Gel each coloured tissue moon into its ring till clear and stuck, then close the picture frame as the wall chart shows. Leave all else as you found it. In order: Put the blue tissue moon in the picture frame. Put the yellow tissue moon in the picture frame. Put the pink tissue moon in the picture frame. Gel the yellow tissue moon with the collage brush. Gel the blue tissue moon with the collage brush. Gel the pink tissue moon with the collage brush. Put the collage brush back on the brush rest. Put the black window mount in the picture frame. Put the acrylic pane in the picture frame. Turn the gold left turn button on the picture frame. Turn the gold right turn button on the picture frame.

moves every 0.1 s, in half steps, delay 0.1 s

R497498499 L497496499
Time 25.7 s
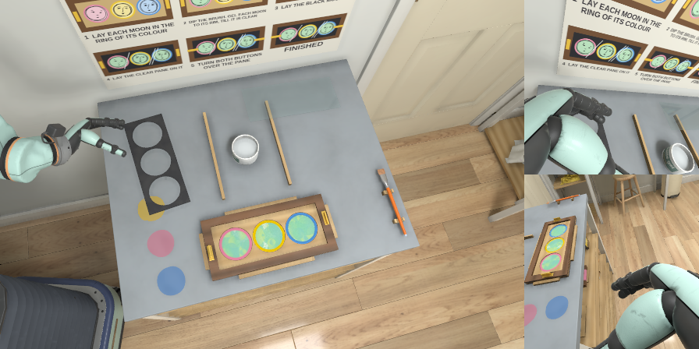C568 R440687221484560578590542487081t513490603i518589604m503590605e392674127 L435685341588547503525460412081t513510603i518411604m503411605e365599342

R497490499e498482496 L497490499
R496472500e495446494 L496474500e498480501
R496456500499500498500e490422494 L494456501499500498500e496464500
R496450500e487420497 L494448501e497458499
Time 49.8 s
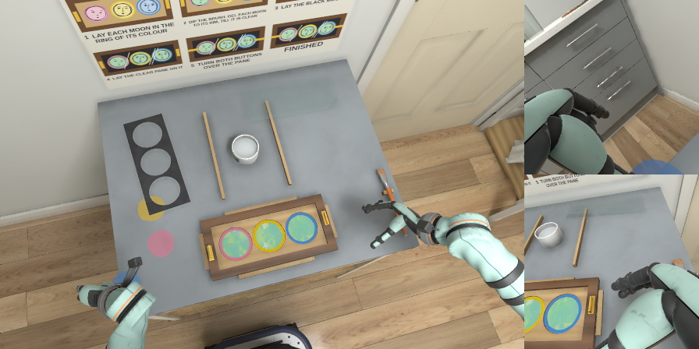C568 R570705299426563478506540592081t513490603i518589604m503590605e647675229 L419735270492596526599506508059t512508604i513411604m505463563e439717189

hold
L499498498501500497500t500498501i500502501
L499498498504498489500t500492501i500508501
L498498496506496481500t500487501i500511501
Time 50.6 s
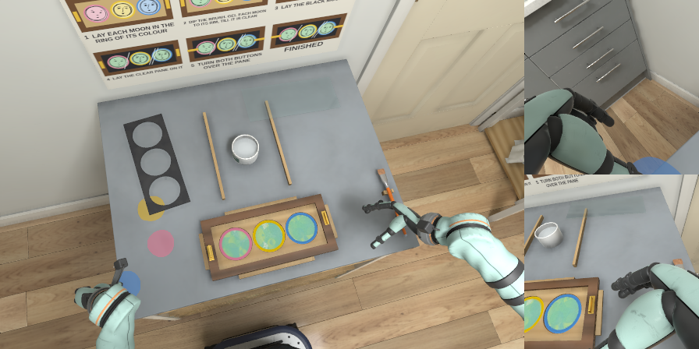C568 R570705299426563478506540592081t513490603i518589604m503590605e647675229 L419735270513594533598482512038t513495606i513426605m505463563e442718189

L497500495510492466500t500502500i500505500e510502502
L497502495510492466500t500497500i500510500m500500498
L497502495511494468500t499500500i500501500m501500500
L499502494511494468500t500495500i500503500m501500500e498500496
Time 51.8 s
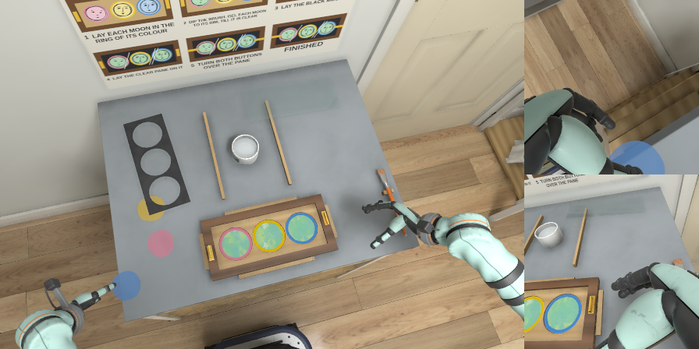C568 R570705299426563478506540592081t513490603i518589604m503590605e647675229 L421736269563554556558419513032t513491605i513430605m505463563e443718186

L508514498505496484500e498500487
L512518501503498492500e493498481
L508512498e494500487
hold
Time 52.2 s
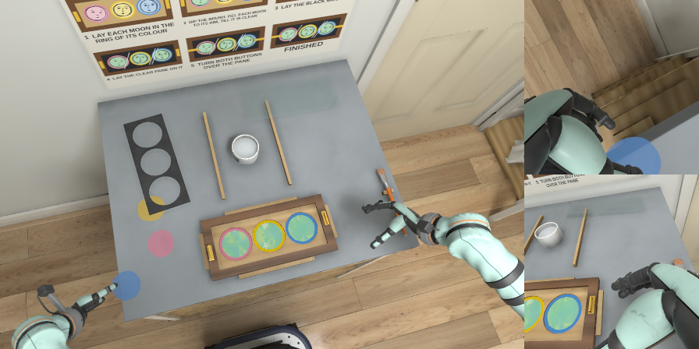C568 R570705299426563478506540592081t513490603i518589604m503590605e647675229 L422739269568542560545411511032t513491605i513430605m505463563e442718184

hold
hold
L504494498t500496500i500505500
L508494498
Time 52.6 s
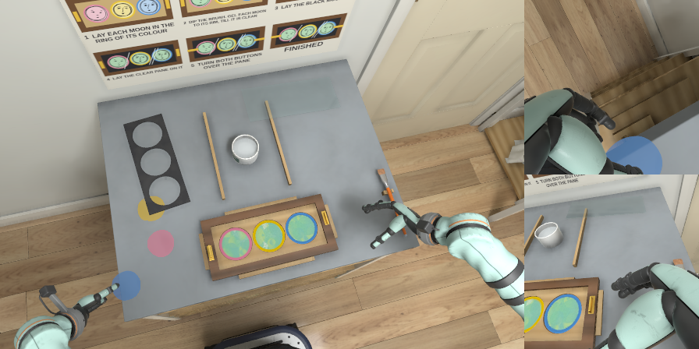C568 R570705300426563478506540592081t513490603i518589604m503590605e647675229 L423740269568542560545411511031t513491605i513431605m505463563e442718183

L506494499t500496500i500505500
Lt500496500i500505500
L499498498501502502500t500496500i500505500
Lt500496500i500505500
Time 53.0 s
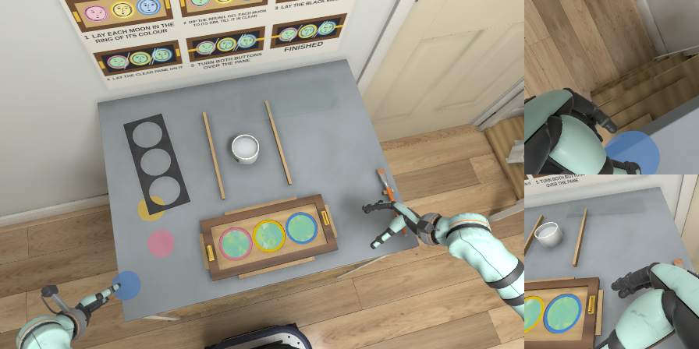C568 R570705299426563478506540592081t513490603i518589604m503590605e647675229 L424739269568542560546412510023t513486605i513438605m505463563e442718183

L501498497500500500500t500496500i500504500
Lt499495500i499504500
Lt499495500i499504500
L499498498t500495500i500505500
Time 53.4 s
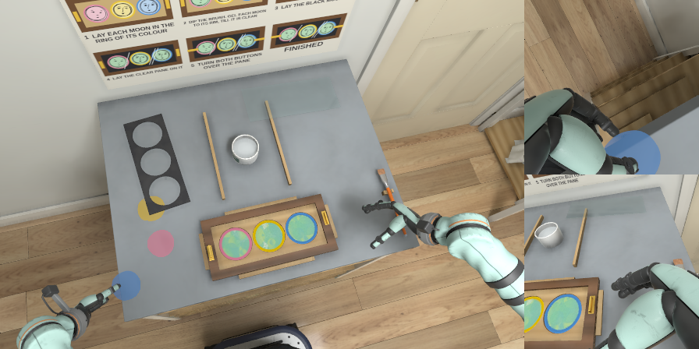C568 R570705299426563478506540592081t513490603i518589604m503590605e647675229 L424739269568542560546412510016t513481605i513442605m505463563e443718183

Lt500495500i500505500
Lt500495500i500505500
Lt500495500i500505500
Lt500494500i501505500
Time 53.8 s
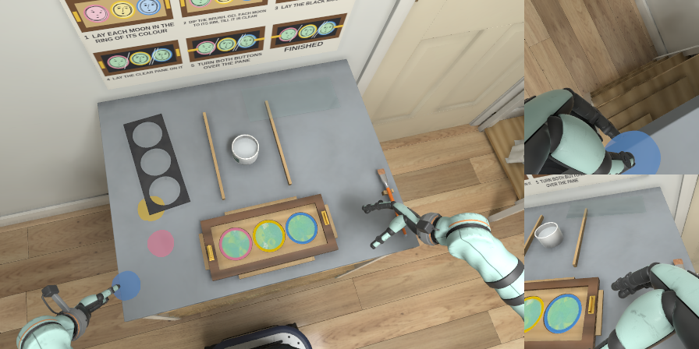C568 R570705299426563478506540592081t513490603i518589604m503590605e647675229 L424739269568542560546412510006t513475605i513448606m505463563e443718183

Lt500494500i501506500
Lt500494500i501506500
Lt500494500i500506500
Lt500494499i500505499
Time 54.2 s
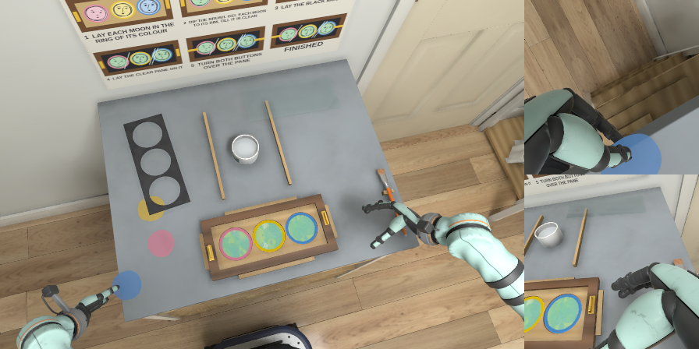C568 R570705299426563478506540592081t513490603i518589604m503590605e647675229 L424739269568542560546412510000t513469605i514454606m505463563e443718183

Li500505499m500500499
Lt500495498i501505498m500500498
hold
L499496498m500500498
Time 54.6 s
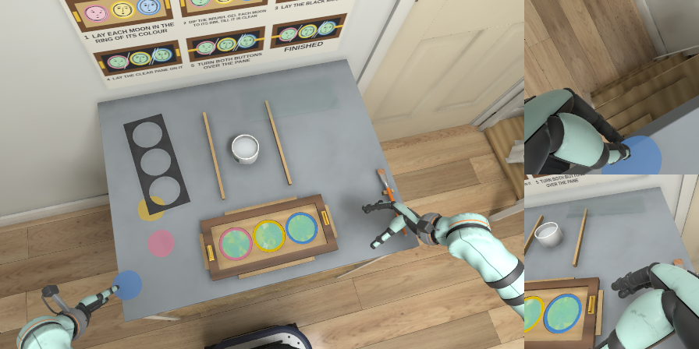C568 R570705299426563478506540592081t513490603i518589604m503590605e647675229 L424739269568542560546412510000t513467605i514456606m505463561e443718183

L499482498t500495499
L499464498
L499448498m500500499
L504436500i501505499e468488507
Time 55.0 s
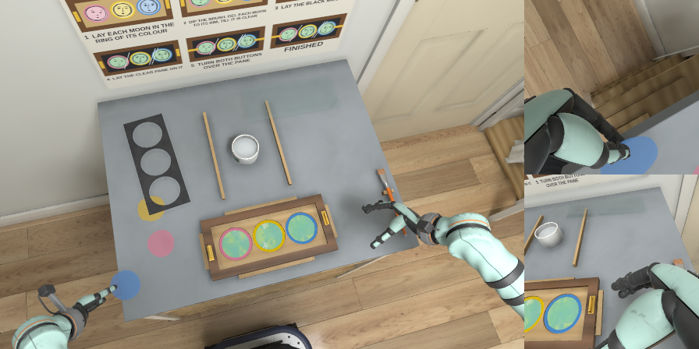C568 R570705299426563478506540592081t513490603i518589604m503590605e647675229 L424734269568543560546412511000t512467605i514456606m505463560e441718183

L521438505500504500500e472488512
L542446513501508502500e478490515
L565464519501512502500e495498521
L583482523499514503500e513504527
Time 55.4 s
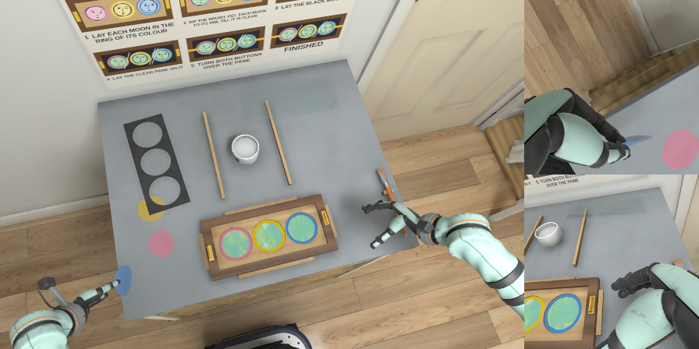C568 R570705299426563478506540592081t513490603i518589604m503590605e647675229 L433722272570544556548413508000t512467605i514457606m505463559e435715186

L589490527499516503500e524506530
L589492527502516504500e528506533
L589494527502516504500e529506535
L589492527501516502500e529504537
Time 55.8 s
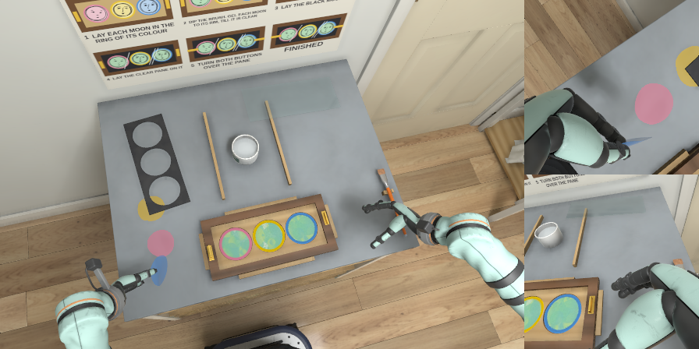C568 R570705300426563478506540592081t513490603i518589604m503590605e647675229 L454721278575546548551414502000t512467605i514457606m505463559e441717193

L588492525501514502500e529502539
L588492525502514504500e508496538
L589492527500516504500e503492543
L588492525499516503500e508488547
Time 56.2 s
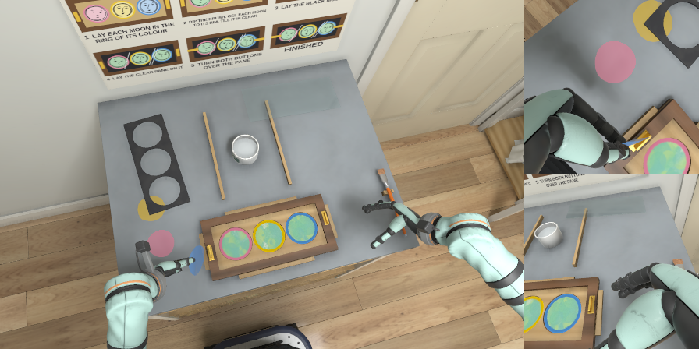C568 R570705300426563478506540592081t513490603i518589604m503590605e647675229 L472720283578548540554416497000t512467605i514457606m505463559e444717200

L588492525501514502500e504486549
L588492525502514504500
L588492525502516504500
L589492527501514502500
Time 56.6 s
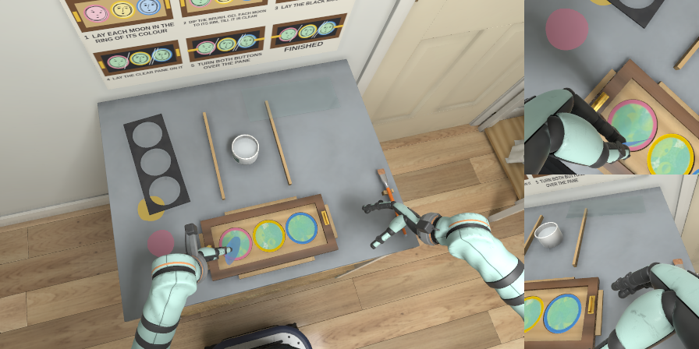C568 R570705300426563478506540592081t513490603i518589604m503590605e647675229 L492719289581550531555417490000t512467605i514457606m505463559e447714211

L589492527501514502500
L587492526502514504500
L587492526502514504500
L588492525501516502500e544470552
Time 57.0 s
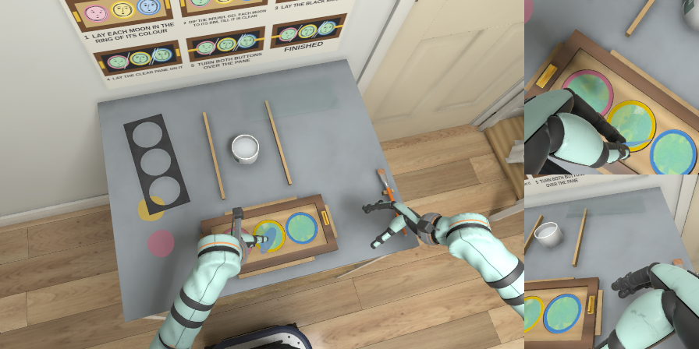C568 R570705300426563478506540592081t513490603i518589604m503590605e647675229 L515718296582553521556419483000t512467605i514457606m505463559e459709225

L591492526499516503500e530458561
L588492525502514504500e520446566
L579498523502512504500e512444561
L566508521501510502500e513448554
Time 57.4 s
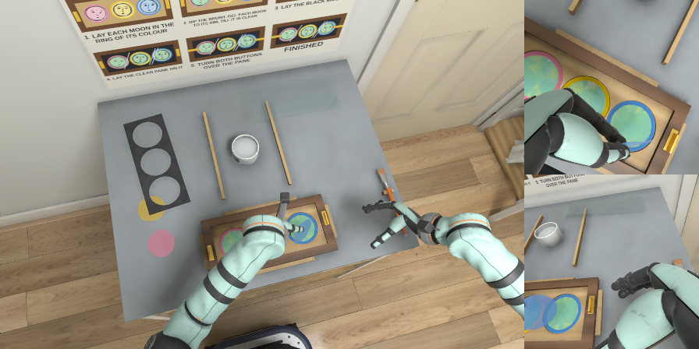C568 R570705300426563478506540592081t513490603i518589604m503590605e647675229 L533717301582555512557421477000t512467605i514457606m505463559e464701235

L542516513500506500500e504464536
L516522505e500486513
L500516500
L496504497502500499500
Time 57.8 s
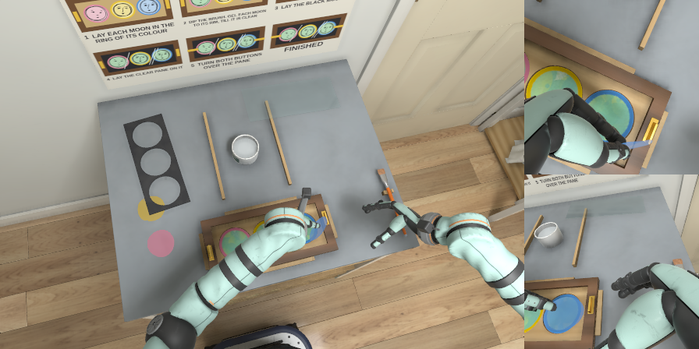C568 R570705300426563478506540592081t513490603i518589604m503590605e647675229 L541722304582556509556421475000t512467605i514457606m505463559e466693243

hold
hold
hold
hold
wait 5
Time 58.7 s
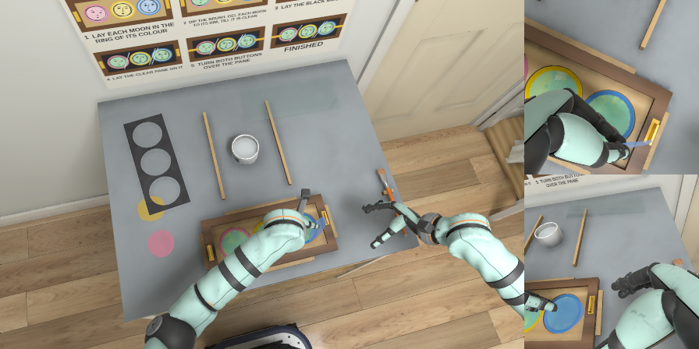C568 R570705300426563478506540592081t513490603i518589604m503590605e647675229 L541722304582556509556421474000t512467605i514457606m505463559e466694243

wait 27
L496510500
L492520502
L484520504
L477516507
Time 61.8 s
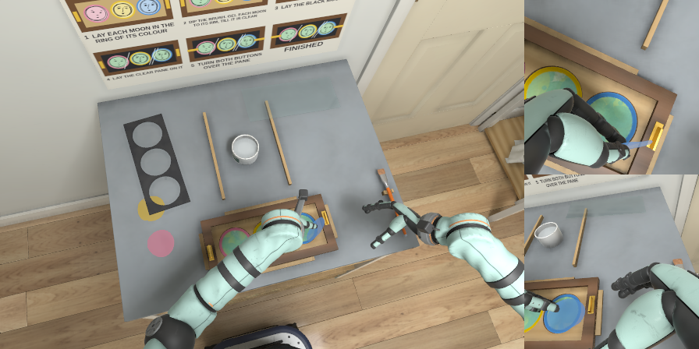C568 R570705300426563478506540592081t513490603i518589604m503590605e647675229 L539726305582556509556421474000t512467605i514457606m505463559e465695242

L473514509
L475514508
L480516505
L484516504
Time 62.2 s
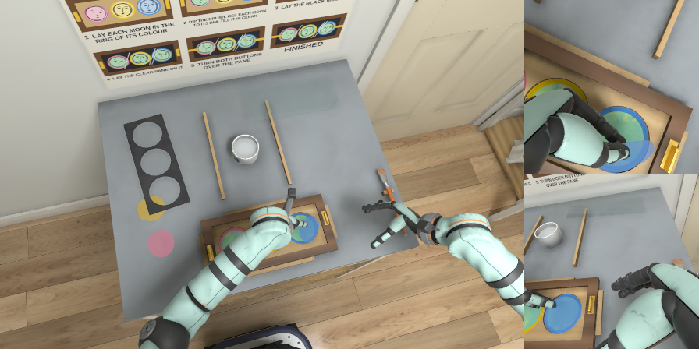C568 R570705300426563478506540592081t513490603i518589604m503590605e647675229 L535729307582556509556421474000t512467605i514457606m505463559e463695241

L489510501
hold
hold
L499496498
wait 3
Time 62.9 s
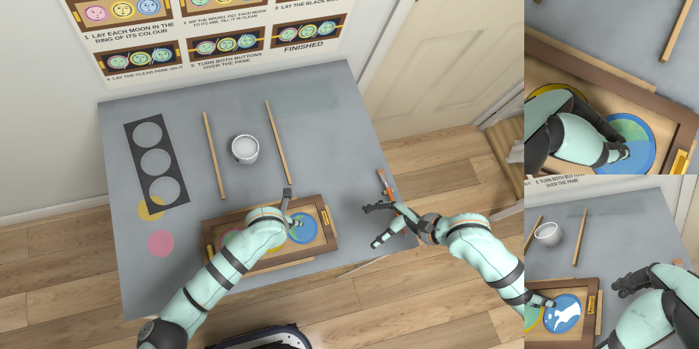C568 R570705300426563478506540592081t513490603i518589604m503590605e647675228 L533732307582556509556421474000t512467605i514457606m505463559e462696241

hold
L498496496499502498500t501499500i499500500
Lt500517502i498482502m500500501
L497494499500500500500t500537500i498462500m500500503
Lt500541497i499460498
L499492498i501470496
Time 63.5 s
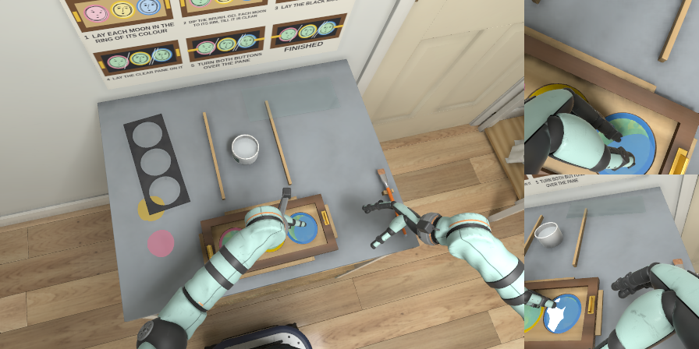C568 R570705300426563478506540592081t513490603i518589604m503590605e647675228 L533731307583556508556421474029t512490607i512434608m505463561e462696241

L496492497i501478495
L490494503i501478494
L481490507i500478493
L477482507i500478492
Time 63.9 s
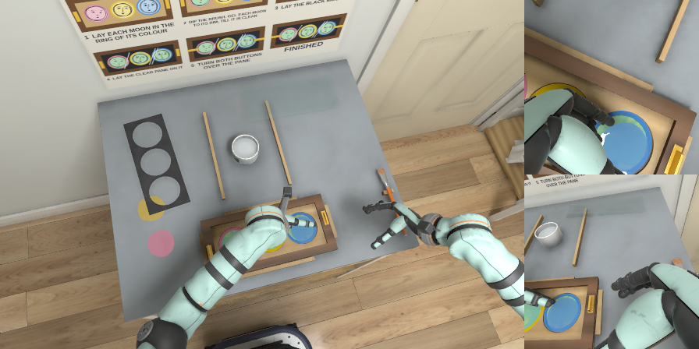C568 R570705299425563478506540592081t513490603i518589604m503590605e647675229 L533729308583555508556421474056t512510603i513421607m505463562e461695242

L479472506i500481492
L479458506i500484493
L480448505i499499499
L484454504i499508504
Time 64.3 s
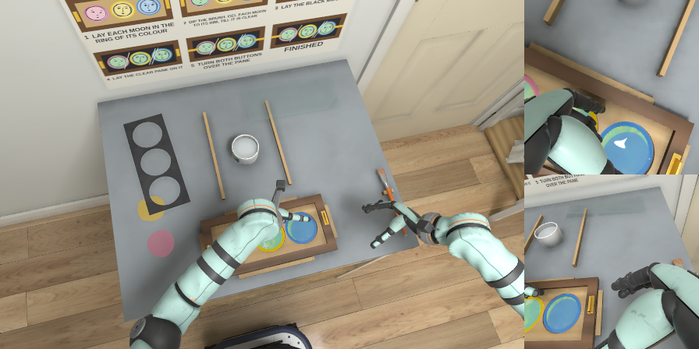C568 R570705300426563478506540592081t513490603i518589604m503590605e647675229 L528722310583556508556421474067t512511603i514400599m505463562e458693244

L488466504i500510504
L496480500i500507503
hold
hold
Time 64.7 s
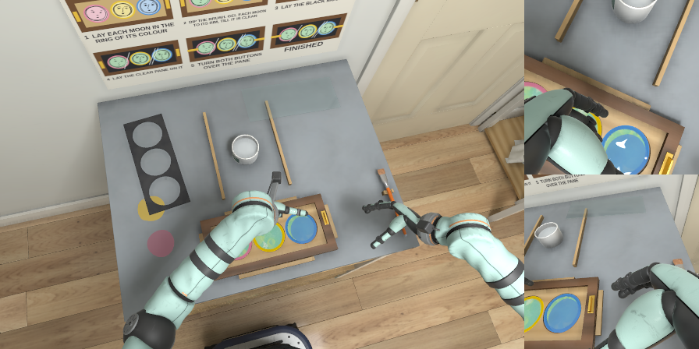C568 R570705300426563478506540592081t513490603i518589604m503590605e647675228 L526717310583556508556421474061t512511603i513410603m505463562e457691245

hold
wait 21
L499500498504500509500
L501502497511502517500
L503504496514504524500
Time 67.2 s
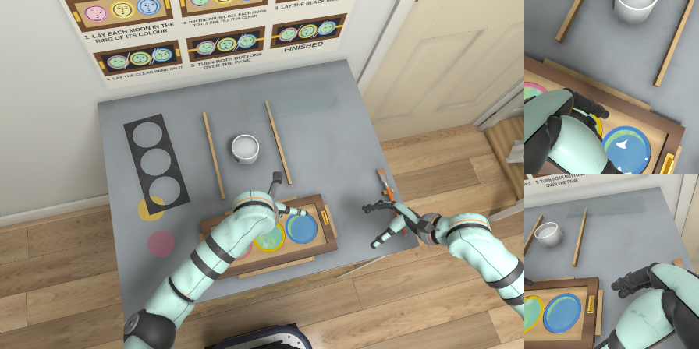C568 R570705300426563478506540592081t513490603i518589604m503590605e647675228 L526717311580559509559424472061t512511603i513411604m505463562e457690245

L503506496516502528500
L502508499516502528500
L502508499516504528500
L503508496515504530500
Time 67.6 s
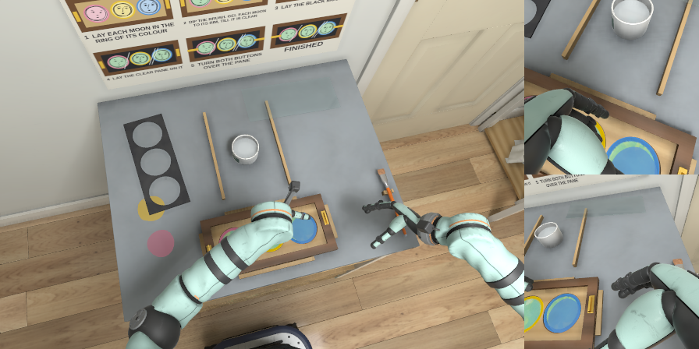C568 R570705299426563478506540592081t513490603i518589604m503590605e647675228 L527720311567573516572442463061t512511603i513411604m505463562e460689247

L504508496515502530500
L503508496516502528500
L503508496516502528500
L504508496517502530500
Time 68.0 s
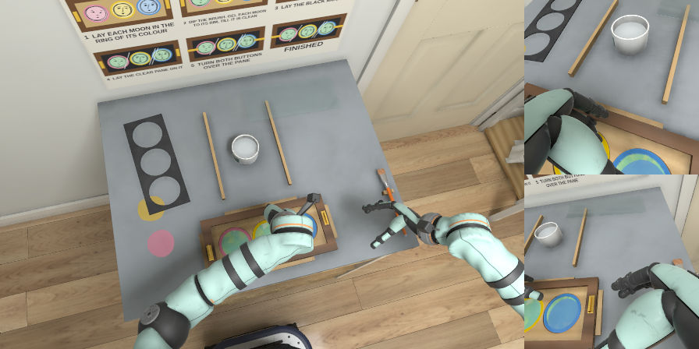C568 R570705300426563478506540592081t513490603i518589604m503590605e647675229 L527723311551583522581462456061t512511603i513411604m505463562e464688247

L503508496517504530500
L503510496516504528500
L503510496514502529500
L504510496514502529500
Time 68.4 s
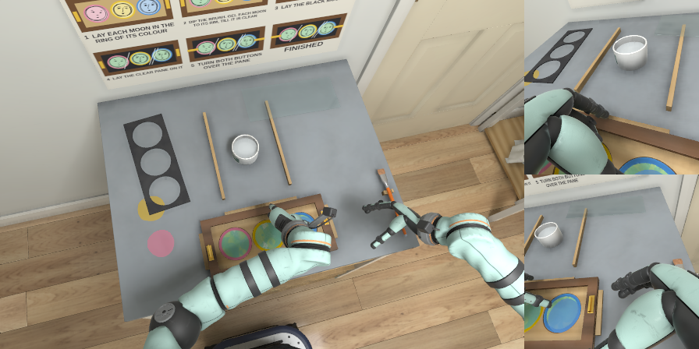C568 R570705300426563478506540592081t513490603i518589604m503590605e647675229 L527726311533589532586487450061t512511603i513411604m505463562e469687247

L504510496516502528500e533506490
L503512496515502526500e532508488
L503516496512502521500e529504490
L501518497509502513500
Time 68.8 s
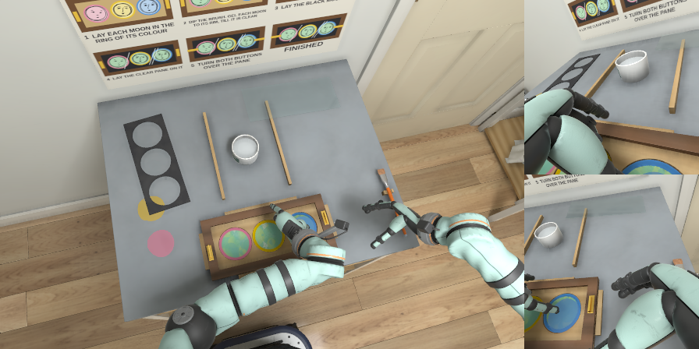C568 R570705300426563478506540592081t513490603i518589604m503590605e647675229 L528729311512589543585513449061t512511603i513411604m505463562e477689245

L499520498504502507500
L499520498
L498518496
L498510496
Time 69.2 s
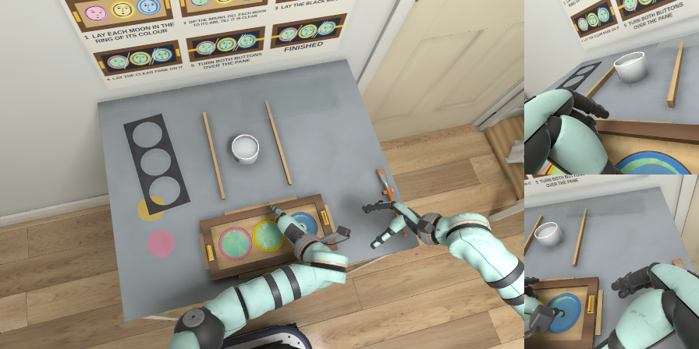C568 R570705300426563478506540592081t513490603i518589604m503590605e647675229 L528734311508589545584519448061t512511603i513411604m505463562e479689244

hold
hold
hold
Lt499500500
hold
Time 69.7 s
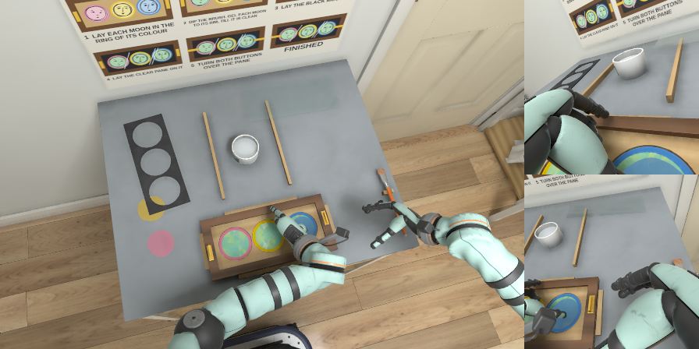C568 R570705299426563478506540592081t513490603i518589604m503590605e647675229 L528735311509589545584518448061t513510603i513411604m505463562e479689244

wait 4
Lt499500499
hold
hold
Lt499497500
Lt499496501
Lt499495501
Lt499495502
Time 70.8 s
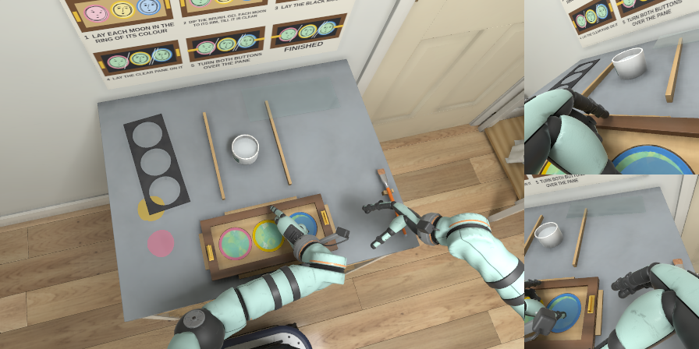C568 R570705299426563478506540592081t513490603i518589604m503590605e647675229 L528735311509589545584518448060t513510602i513411604m505463562e479689244

hold
Lt499496501
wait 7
Lt498498500
hold
L494500501
L491500504
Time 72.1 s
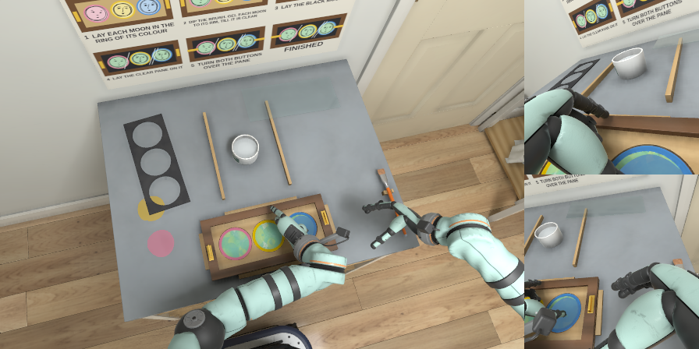C568 R570705299426563478506540592081t513490603i518589604m503590605e647675229 L528735311509589545584518448058t514508603i513411604m505463562e479689244

L489500505
L487500506
L489498505t497498500
hold
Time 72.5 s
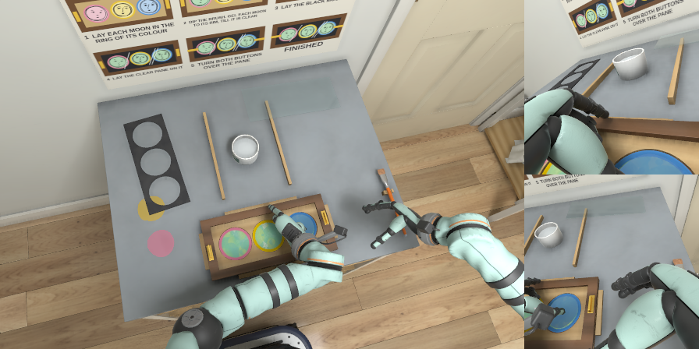C568 R570705299426563478506540592081t513490603i518589604m503590605e647675229 L527735312509589545584518448058t514507603i513411604m505463562e478689245

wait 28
Lt497499500
hold
hold
hold
hold
hold
hold
L502500495
L504498491
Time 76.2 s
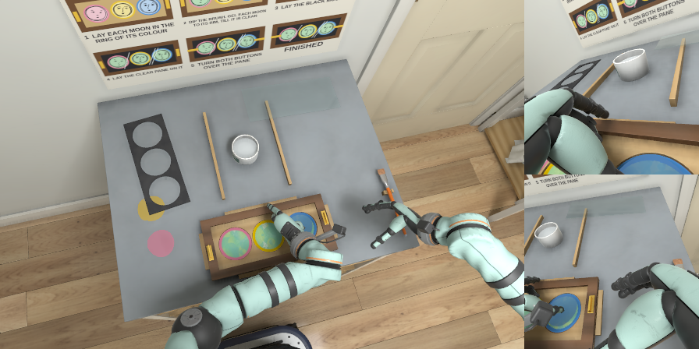C568 R570705299426563478506540592081t513490603i518589604m503590605e647675229 L527735312509589545584518448056t513506603i513411604m505463562e478689245

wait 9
Lt498501500
hold
hold
hold
hold
hold
hold
Lt499501499
hold
Lt499500500
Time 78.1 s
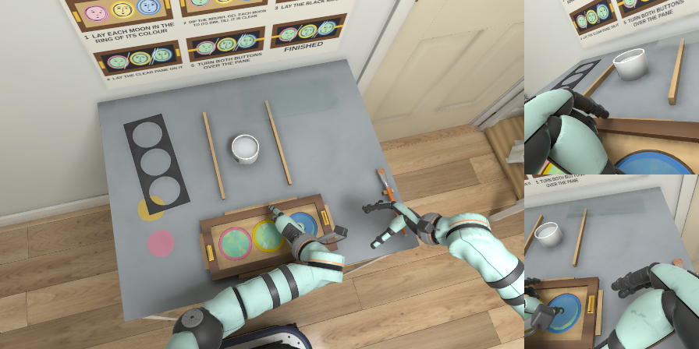C568 R570705299426563478506540592081t513490603i518589604m503590605e647675229 L527735312508589545584518448055t513505603i513411604m505463562e478689244

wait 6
Lt499501500
hold
hold
Lt499501499
hold
hold
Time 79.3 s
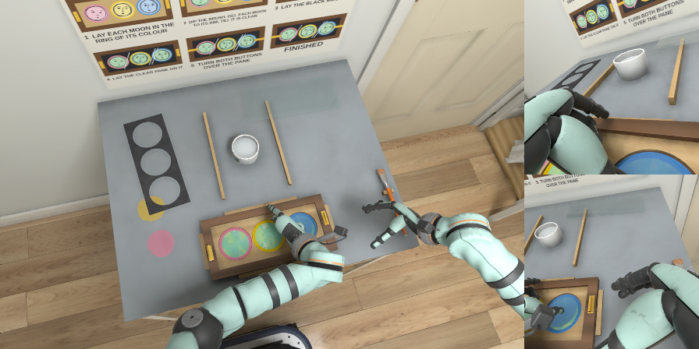C568 R570705299426563478506540592081t513490603i518589604m503590605e647675229 L527735312508589545584518448055t513505604i513411604m505463562e478689244

hold
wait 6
L502498495
L505496493
hold
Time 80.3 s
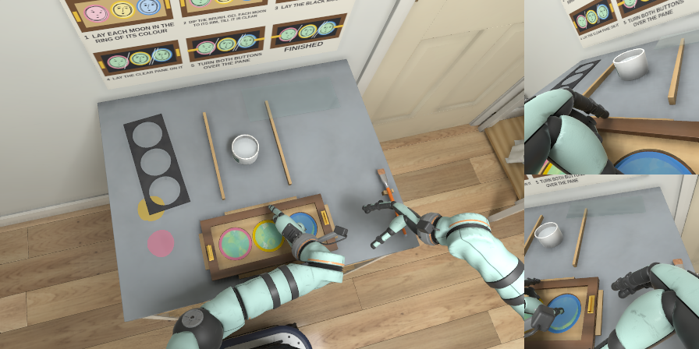C568 R570705300426563478506540592081t513490603i518589604m503590605e647675229 L528735311508589545584518448055t513505603i513411604m505463562e479689244

Lt500503500
Lt500504500
Lt500504500
hold
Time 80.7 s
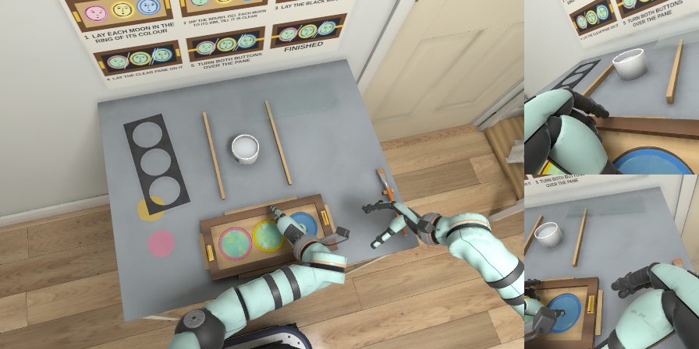C568 R570705300426563478506540592081t513490603i518589604m503590605e647675229 L528735311508589545584519448057t513507603i513411604m505463562e479689244

hold
hold
Lt500499500
hold
hold
Lt500499500
Lt500498500
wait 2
Lt500499500
hold
Lt500502500
Lt500504500
hold
Lt499503500
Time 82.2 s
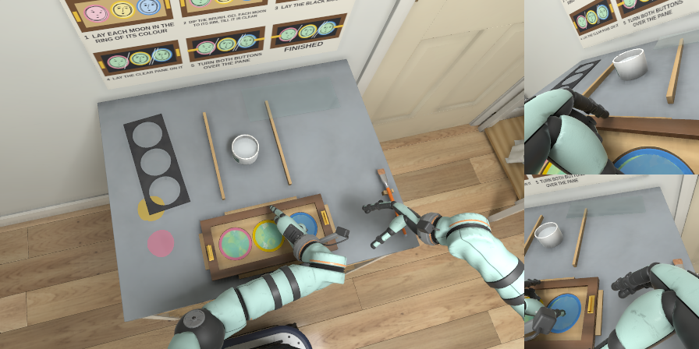C568 R570705300426563478506540592081t513490603i518589604m503590605e647675229 L528735311508589545584519448059t513509603i513411604m505463562e479689244

hold
hold
hold
L494498501
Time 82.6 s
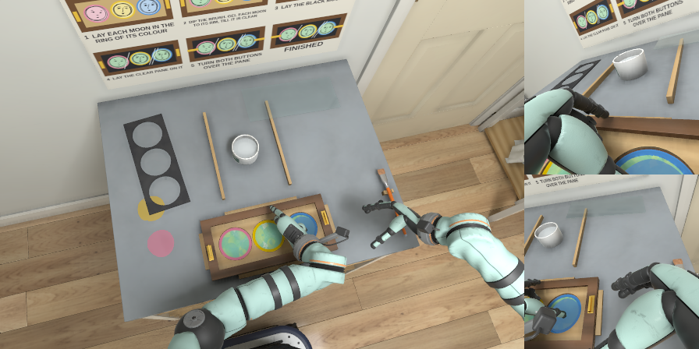C568 R570705300426563478506540592081t513490603i518589604m503590605e647675229 L528735311508589545584519448061t513511603i513411604m505463562e479689244

L488498504
Lt500499500
hold
hold
